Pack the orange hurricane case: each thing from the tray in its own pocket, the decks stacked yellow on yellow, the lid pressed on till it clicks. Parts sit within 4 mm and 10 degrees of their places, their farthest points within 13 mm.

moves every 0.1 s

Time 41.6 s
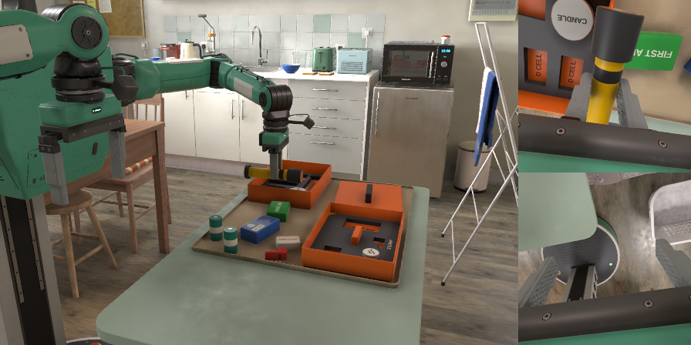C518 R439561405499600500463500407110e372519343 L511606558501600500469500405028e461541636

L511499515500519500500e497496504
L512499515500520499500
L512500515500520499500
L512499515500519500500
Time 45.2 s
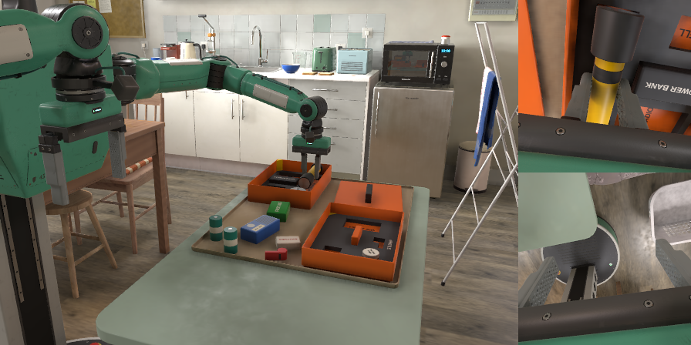C518 R439561405499600500463500407110e372519342 L538620592500600500406500533028e460542637

L499517500
L499512500
L499505500
hold
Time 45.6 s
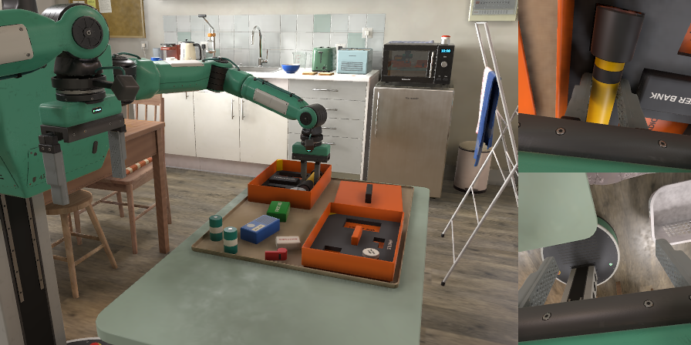C518 R439561405499600500463500407110e372519342 L538625592500600500406500533028e461543636

hold
hold
L499499500500500500506
hold
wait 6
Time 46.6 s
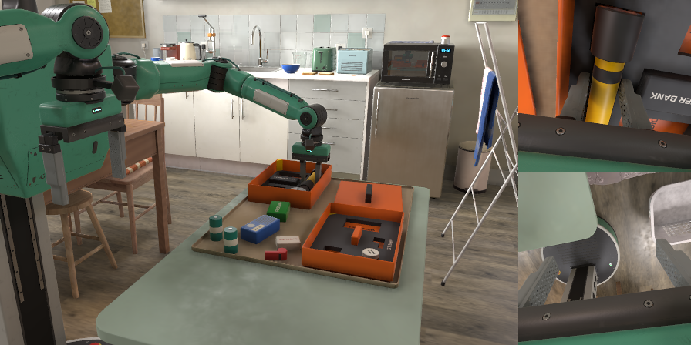C518 R439561405499600500463500407110e372519342 L538625592500600500406500533034e461543636

L499490499
L498480498
L493471489500499500500
L486469478500498500500
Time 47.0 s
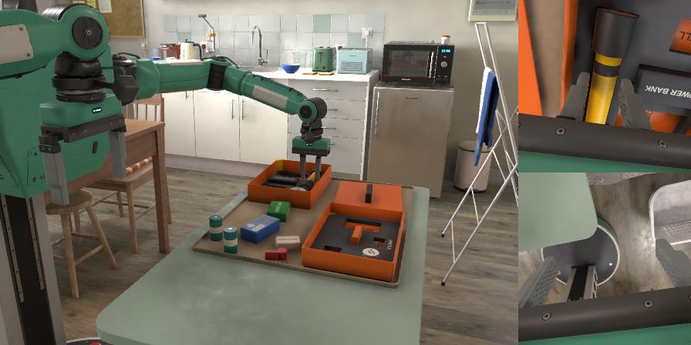C518 R439561405499600500463500407110e372519342 L537618590500600500405500533034e460542637

L479477464500497500500
L475487455500496500540e509496494
L473494451500495500500e514497490
L473496451500495500500e515499488
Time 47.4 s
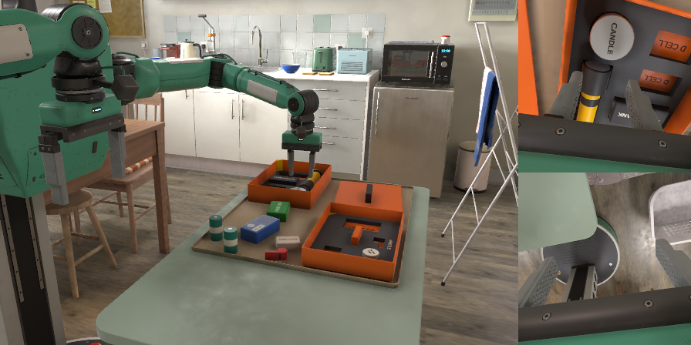C518 R439561405499600500463500407110e372519342 L528612572501600500404501527060e462541635

L472499451500496501500e518502485
L472500451500496501500e520501483
L472502451499496501500e522500480
L474503454499496500500
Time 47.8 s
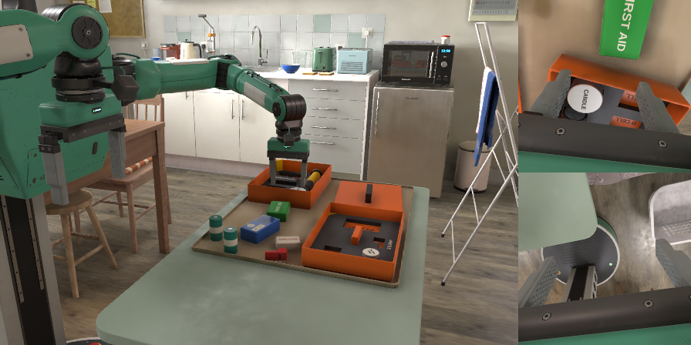C518 R439561405499600500463500407110e372519343 L517612552500600501402500521074e470541629

L479506465500496500500
L486507476
L493505488
hold
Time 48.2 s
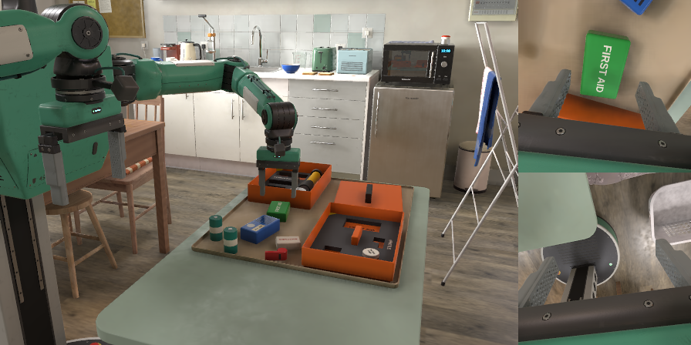C518 R439561404499600500463500407110e372519343 L512615540500600501402500517074e475542623

L499499500499500500500
hold
L499501501
L500508500
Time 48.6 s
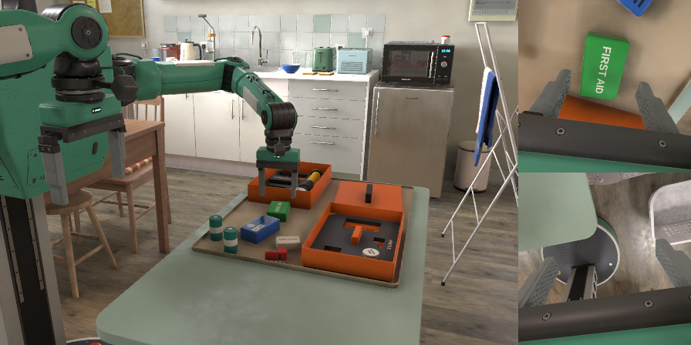C518 R439561404499600500463500407110e372519343 L511615540500600500402500517074e475542624

L501515500
L501520500500499500500
L500520500
L499517500500500499500
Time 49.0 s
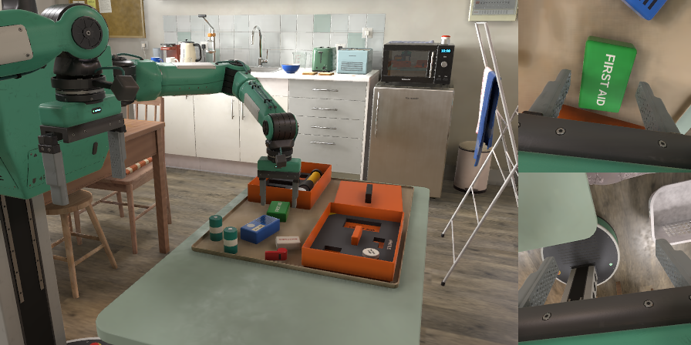C518 R439561404499600500463500407110e372519343 L512623540500600500401500516074e476545622

L499512501
hold
L499501500
hold
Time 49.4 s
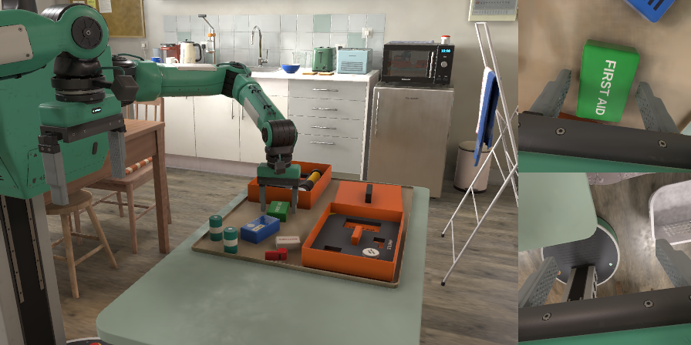C518 R439561404499600500463500407110e372519342 L512626540501600500401500517074e476546622

L499499500500500500477
hold
hold
L499499501500500500496
hold
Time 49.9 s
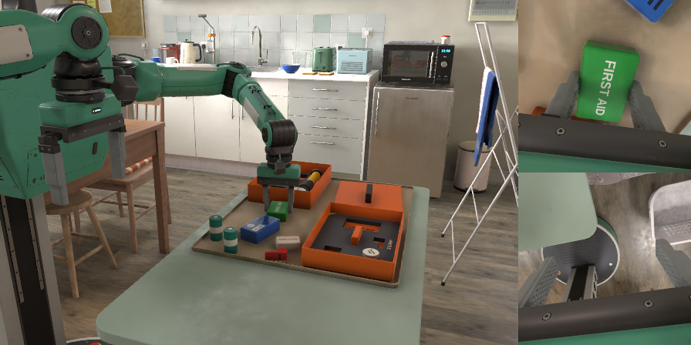C518 R439561404499600500463500407110e372519342 L512626540500600500401500517053e476546622

L499499500
hold
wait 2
L499491500
L500483500500498500500
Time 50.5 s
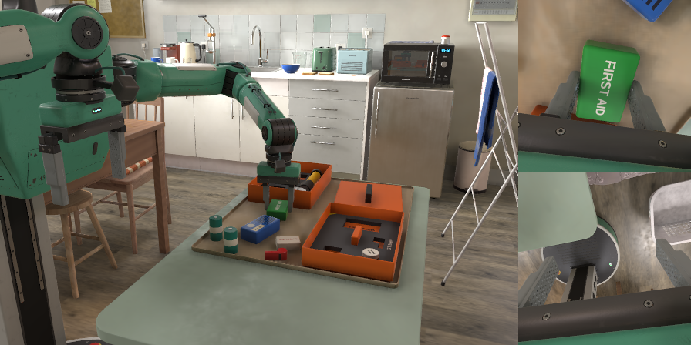C518 R439561404499600500463500407110e372519343 L512624540500600500401500517053e476546622

L501475499500493500500
L503471498500487500500
L508469496500483500500e504490496
L513471493500482500500e508490491
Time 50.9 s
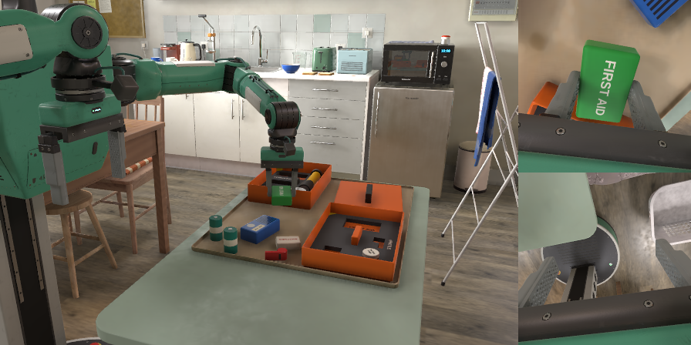C518 R439561405499600500463500407110e372519342 L515612539500600500400500497053e476543622

L519475490500482500500e512491486
L523479488500481500500
L525484486500481500500
L527488485500482500500
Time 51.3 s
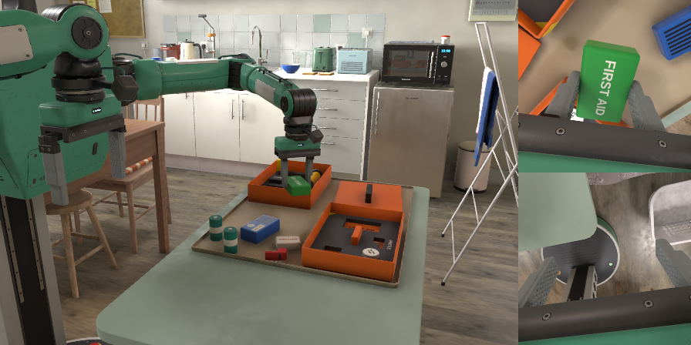C518 R439561404499600500463500407110e372519343 L525605534500600500405500470053e481540616

L528492485500482500500
L529494485500482499500
L529497485500482499500
L528499485500482500500e515499475
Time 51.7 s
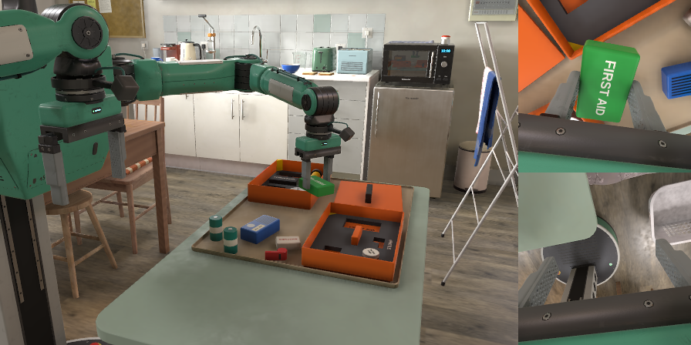C518 R439561404499600500463500407110e372519343 L538603528500600500416500446053e487540607

L528500485500481500500e514499474
L529500485500481499500e514500472
L529501485500482499500e513502471
L529502485500482500500e513502469
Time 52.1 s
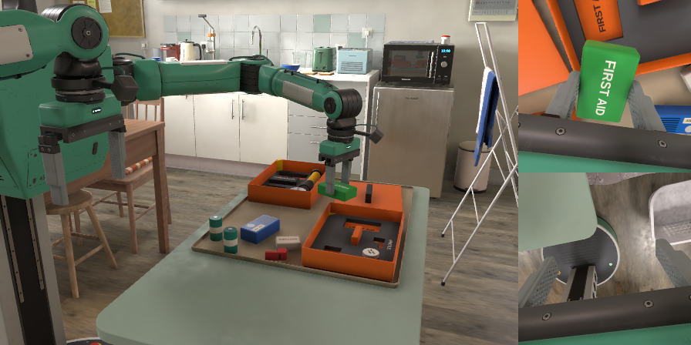C518 R439561404499600500463500407110e372519342 L550604522499600500434500425053e493540596

L528505485500482500500
L527508486500482499500
L524512487500482499500
L520516489500483499500
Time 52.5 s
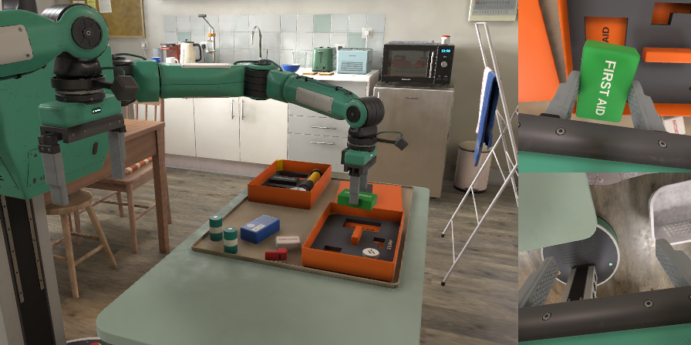C518 R439561404499600500463500407110e372519342 L562608516499600500456500410053e498542584

L513517493500486499500
L506514497500490499500
L501507500
L499501501500499500500
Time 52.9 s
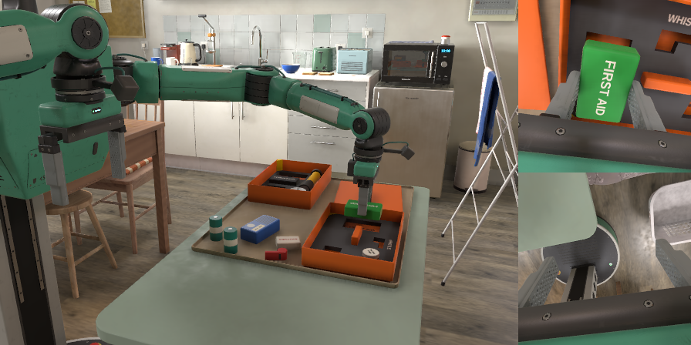C518 R439561404499600500463500407110e372519342 L565614515500600500467500406053e499545579

hold
hold
L499506500
L499514501
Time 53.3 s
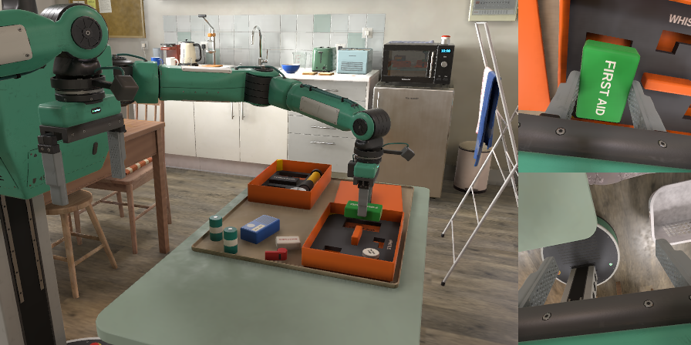C518 R439561404499600500463500407110e372519342 L564615515500600500467500406053e499546579

L498518501
L499517501e501506494
L499514500
L499509500
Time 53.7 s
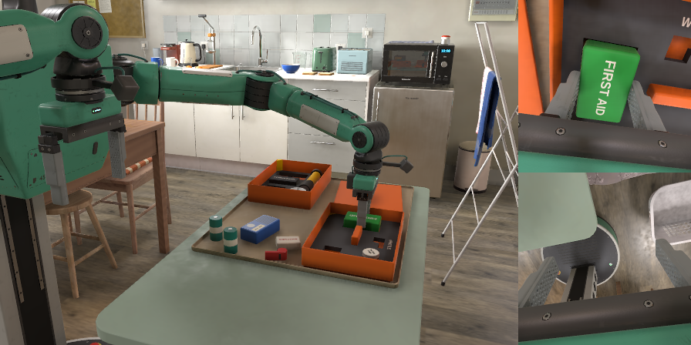C518 R439561404499600500463500407110e372519342 L565622515500600500467500406053e499548578

L499505501
L499501501
hold
hold
hold
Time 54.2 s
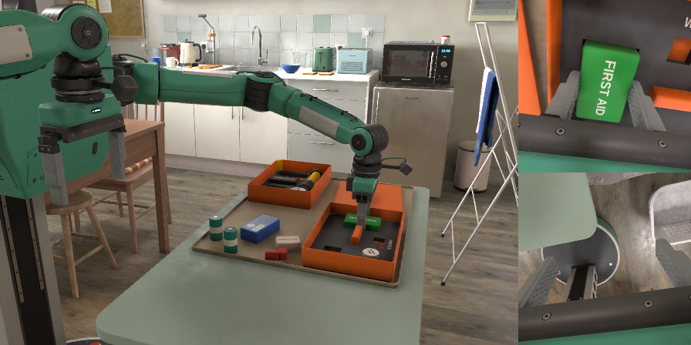C518 R439561404499600500463500407110e372519342 L565623515500600500467500406053e499549578

L499499501500500500510
L499499501500500500505
hold
L499499500
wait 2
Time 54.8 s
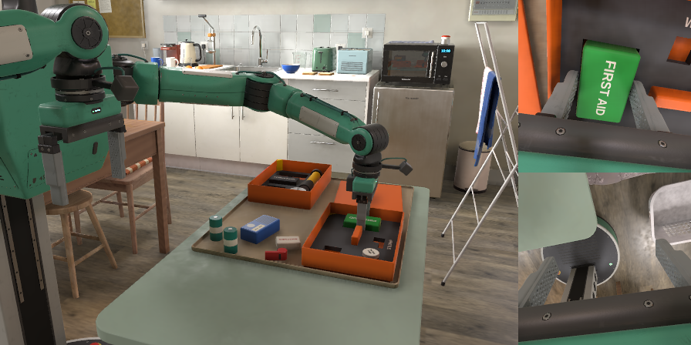C518 R439561404499600500463500407110e372519342 L564623515500600500467500406058e499549578

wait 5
L499499501
hold
hold
L499491501
L497482500500499500500
L490473497500497500500
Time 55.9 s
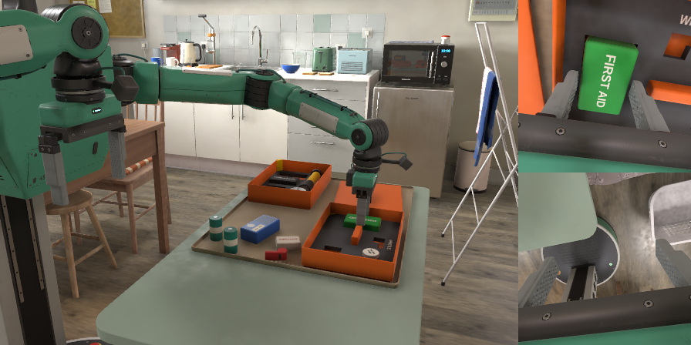C518 R439561404499600500463500407110e372519342 L564619515500600500468500405058e499548579

L480469493500494500500
L467475487500492500500
L457485483500490500497e497491511
L451494481500489500500e498493508
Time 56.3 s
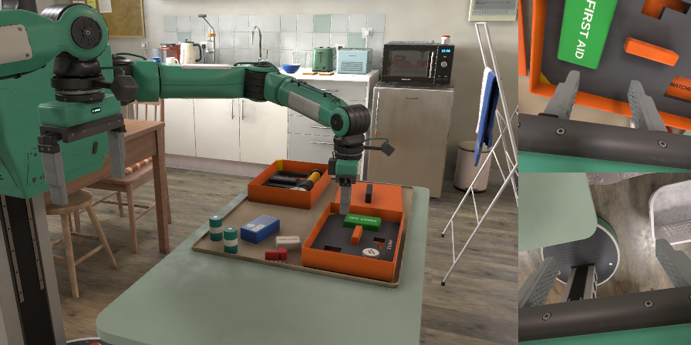C518 R439561404499600500463500407110e372519342 L549610509501600501480501402055e498543584

L450497481500489501500
L450500481500489501500
L451501481500489501500
L451503481500489501500
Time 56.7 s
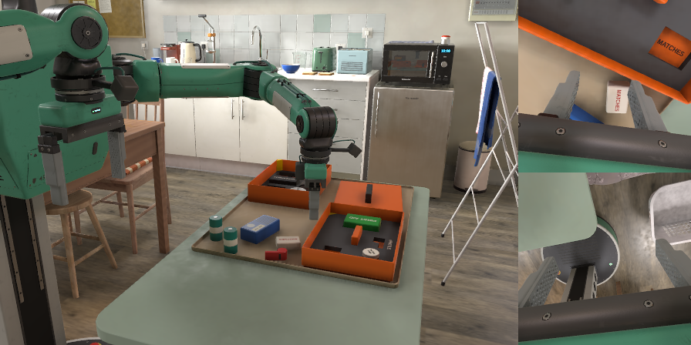C518 R439561404499600500463500407110e372519342 L532610501501600501494501400055e497542586

L454505482500490501500
L465508486500492500500
L478510492499494500500e501503495
Re502502500 L489507497
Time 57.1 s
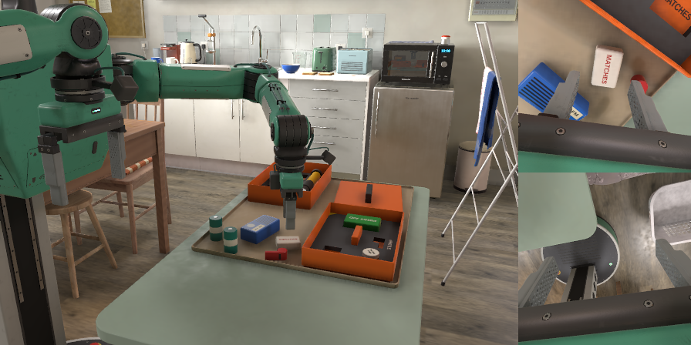C518 R439561404499600500463500407110e372519342 L517614494500600500507500400055e498544584

hold
hold
L500498500500500500500
L500501500
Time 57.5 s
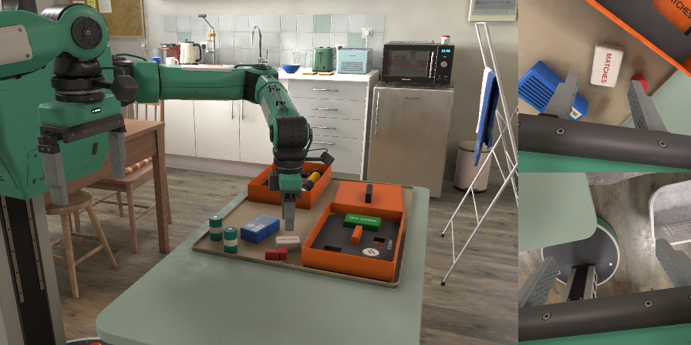C518 R439561404499600500463500407110e372519342 L516615494500600500507500400055e498545584

L500508499
L501516499
L500521500
L500520500e501506494
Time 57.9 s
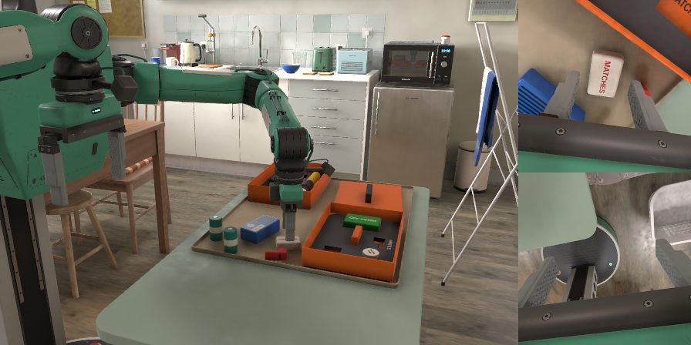C518 R439561404499600500463500407110e372519342 L517622494500600500507500400055e498548583

L499516500e501505494
L499511500
L499506501
hold
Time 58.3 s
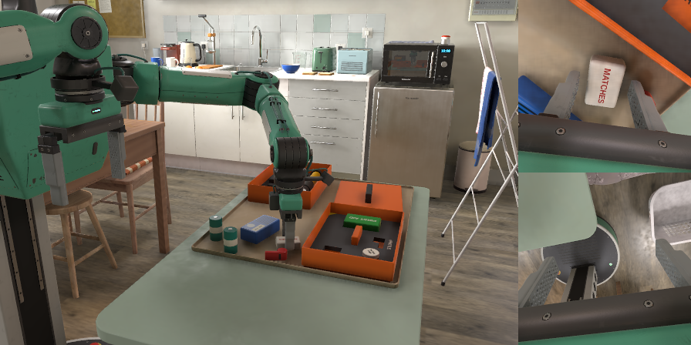C518 R439561404499600500463500407110e372519342 L517626494500600500507500400055e498549582

hold
L499499500500500500478
hold
hold
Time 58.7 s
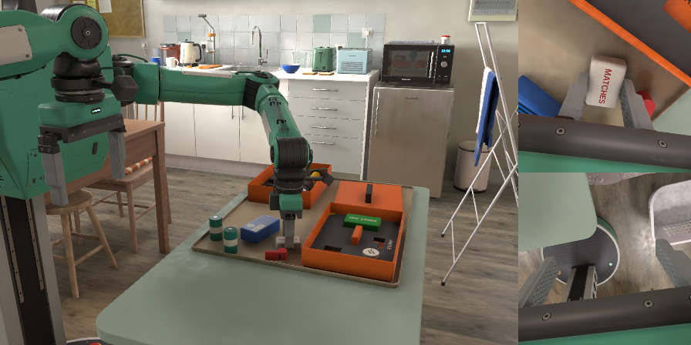C518 R439561404499600500463500407110e372519342 L517626494500600500507500400036e498549582

hold
hold
L499499501500500500496
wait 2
L500491501
L500483501500498500500
L500476500500492499500
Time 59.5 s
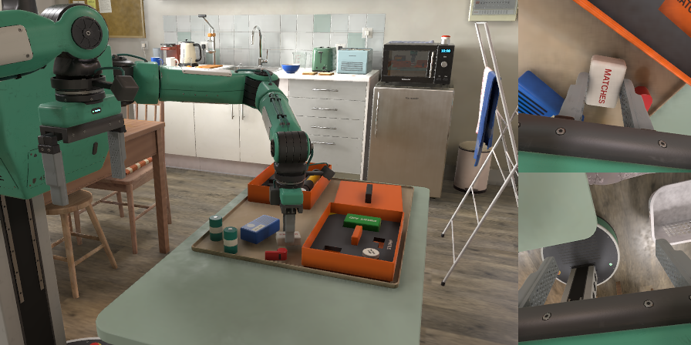C518 R439561404499600500463500407110e372519342 L517622494500600500509500400036e498548582

L500473500500486500500
L501470499500483500500
L503469497500481500500
L506470496500481500500e502486494
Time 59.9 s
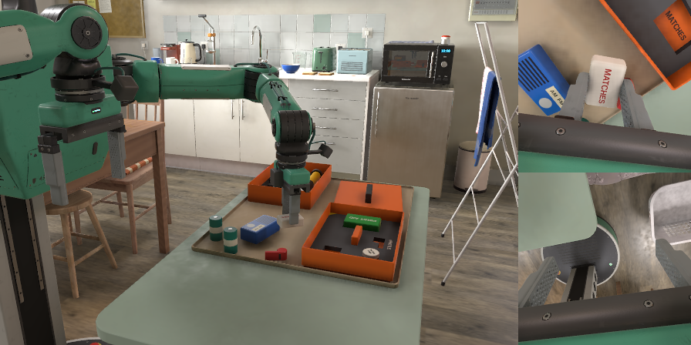C518 R439561404499600500463500407110e372519342 L518611493500600500531500405036e498544583

L509471494500481500500e503485491
L513474491500481500500
L517480488500481500500
L521486486500481500500
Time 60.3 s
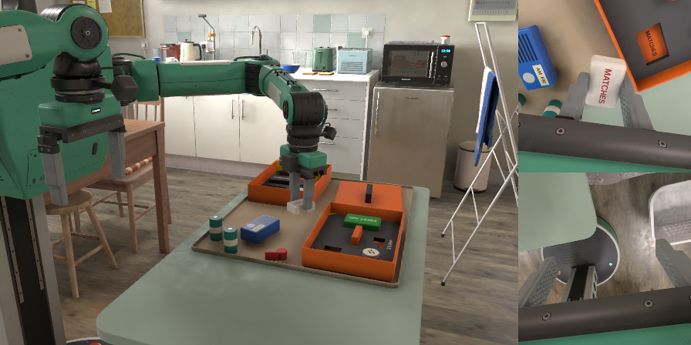C518 R439561404499600500463500407110e372519342 L525600488500600500559501419036e499538578

L522493484500482500500
L524499483500482499500
L523505483500481499500
L521512486500481499500
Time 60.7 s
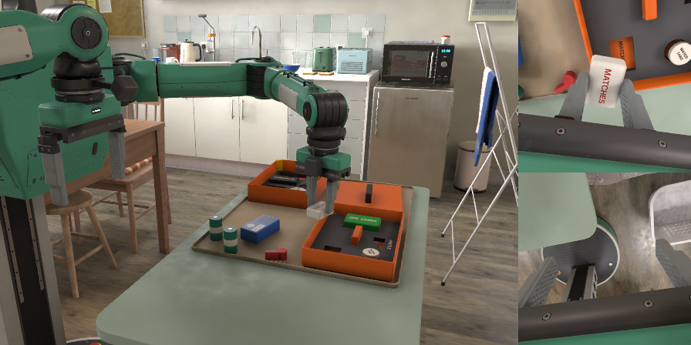C518 R439561404499600500463500407110e372519342 L535601481500600501578501438036e501539569

L517518488500481500500e502507478
L512523492500482500500
L508524495500482499500
L503521498500486499500
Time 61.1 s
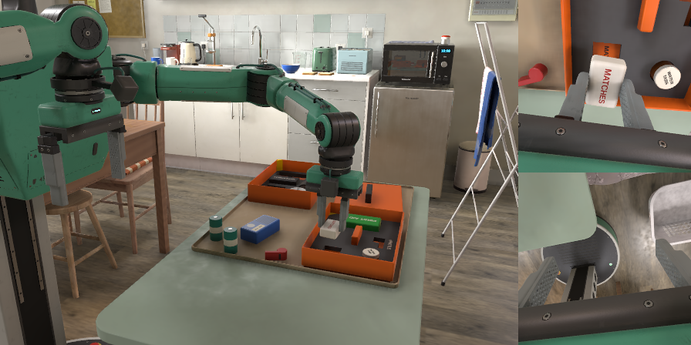C518 R439561404499600500463500407110e372519342 L540610478500600501592501461036e502543562

L501515500499490500500
L500507501499495500500
L499502501
hold
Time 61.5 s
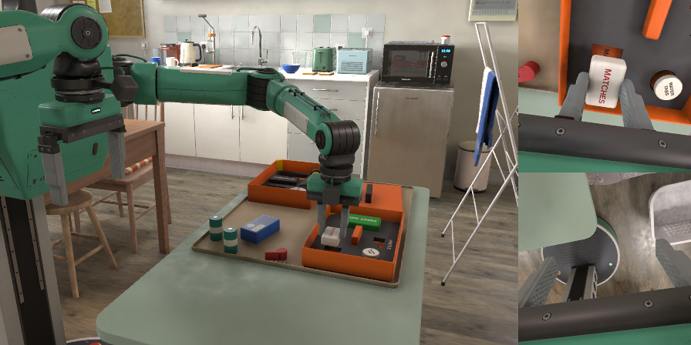C518 R439561404499600500463500407110e372519342 L540614478500600500594501467036e501545561

hold
L499506501
L498514502500500499500
L498518502
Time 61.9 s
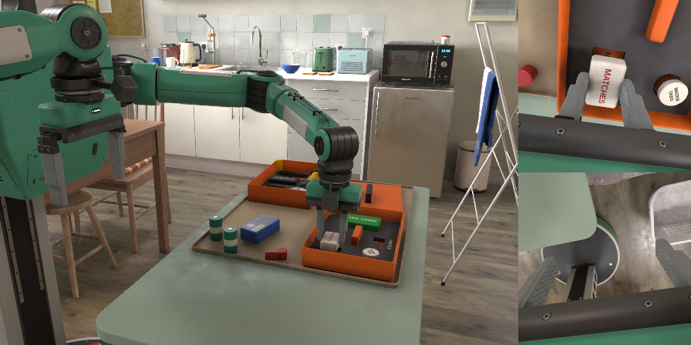C518 R439561404499600500463500407110e372519342 L540618478500600501594500467036e501547561

L499517501
L500514500
L499510501
L499504501
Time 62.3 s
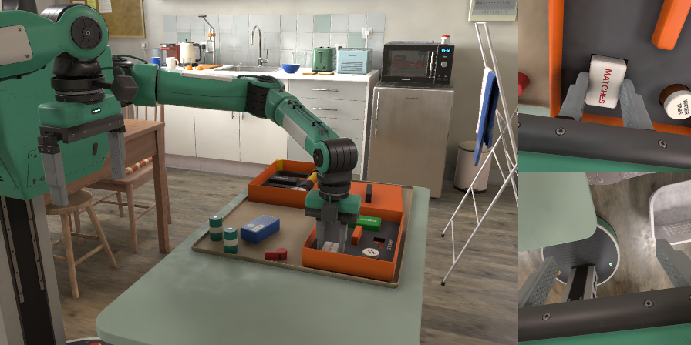C518 R439561404499600500463500407110e372519342 L540623478500600501594500467036e501550561

L499501501
hold
hold
L499499500500500500510
L499499500500500500506
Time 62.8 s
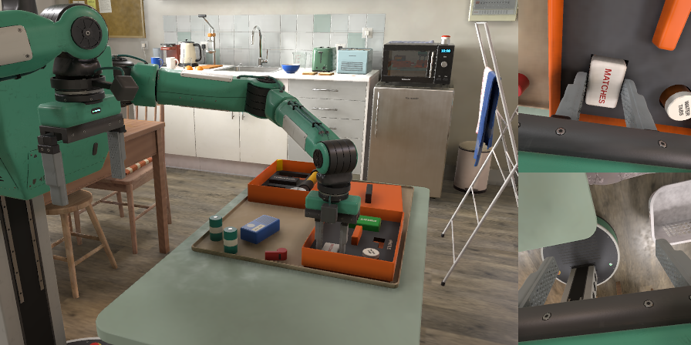C518 R439561404499600500463500407110e372519342 L540623478500600501594500467045e501551561

hold
hold
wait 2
L499491501
L498483502e500490503
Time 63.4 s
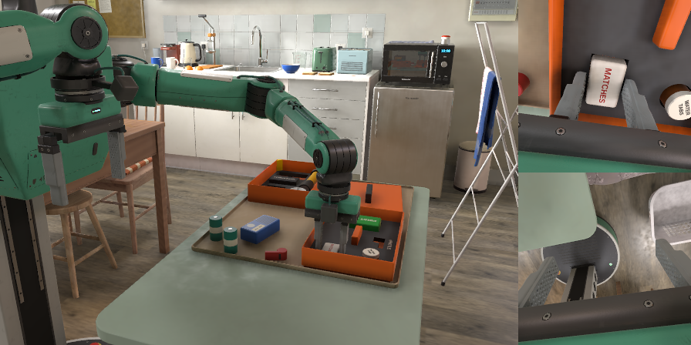C518 R439561404499600500463500407110e372519342 L540623478500600501594500467042e501550561

L493473507499502500500e501484509
L486469514500504500500
L475476524500506500500
L465486530500507500530
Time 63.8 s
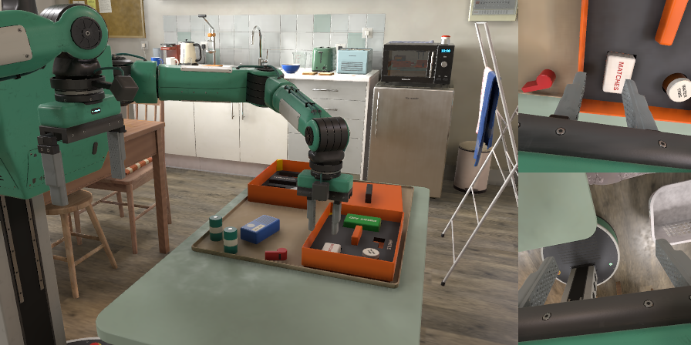C518 R439561404499600500463500407110e372519342 L534612483501600500592499462042e501544569

L461493535500507500500
L460496535500507501500e492495538
L460499535500507501500
L460501535500508501500
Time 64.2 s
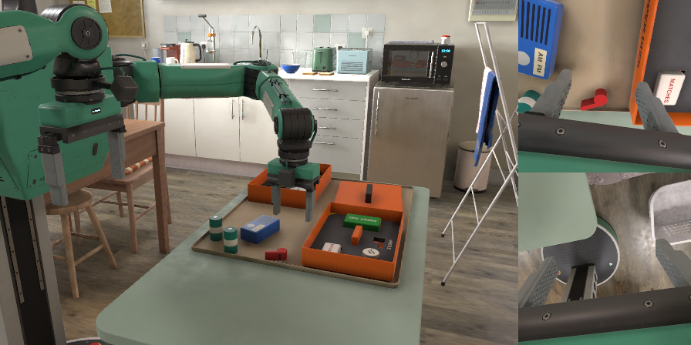C518 R439561404499600500463500407110e372520343 L517610497501600500588499452072e497542586

L461503534500508500500
L463505532500507500500
L472508524501505501500
L482510515501504501500
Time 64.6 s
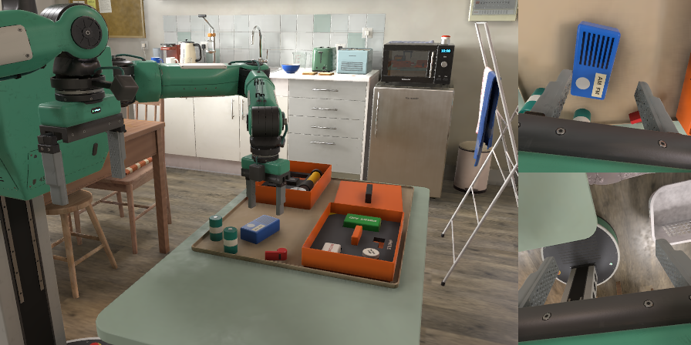C518 R439561405499600500463500407110e372520342 L502612509501600500583499444072e491543600

L491507507e498500504
hold
hold
hold
